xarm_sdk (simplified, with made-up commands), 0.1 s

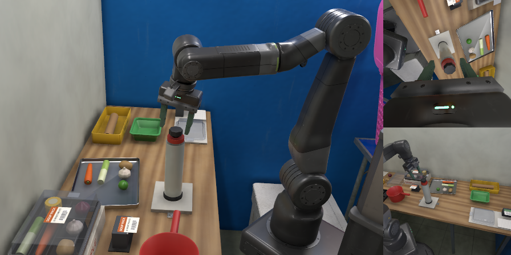R 364 242 298, 17 0 -99, 85 52 14, 64. Base. Camera -309 865 762, 62 -64 -45, -69 -72 6
arm.set_servo_cartesian([363.8, 242.1, 297.5, 171.9, 5.1, 120.6])
arm.set_gripper_position(491)
base.move(0.0, 0.0, 0.0)

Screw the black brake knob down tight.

arm.set_servo_cartesian([320.8, 264.1, 308.4, 159.2, 11.6, 118.8])
base.move(-0.2, -0.1, 0.0)
